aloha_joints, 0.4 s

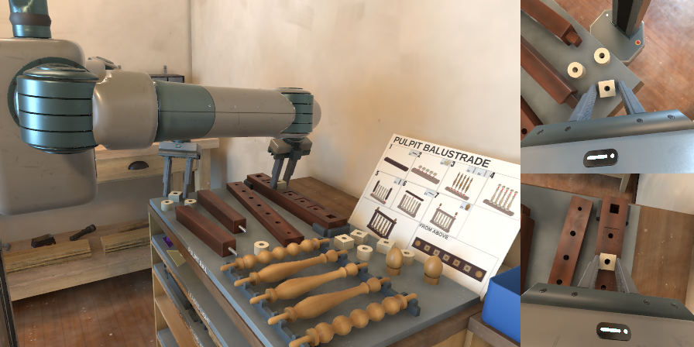R joints 86 -4 -98 52 -75 63 -39, 715 174 76, 1 37 -93, 100 1 1, 35. L joints 92 68 -114 121 -78 66 -83, 409 314 39, -23 -29 -93, -78 63 0, 54. Torso joints 750. Base. Camera 32 -869 497, 48 82 -30, 87 -50 3
[1.600, 1.192, -1.982, 2.116, -1.369, 1.158, -1.441, 0.42, 1.498, -0.064, -1.712, 0.904, -1.314, 1.103, -0.680, 0.27, 0.750, 0.000, 0.000, 0.000]

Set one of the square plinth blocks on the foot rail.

[1.599, 1.191, -1.981, 2.115, -1.367, 1.158, -1.442, 0.17, 1.493, -0.070, -1.711, 0.885, -1.309, 1.109, -0.691, 0.37, 0.750, 0.000, 0.000, 0.000]
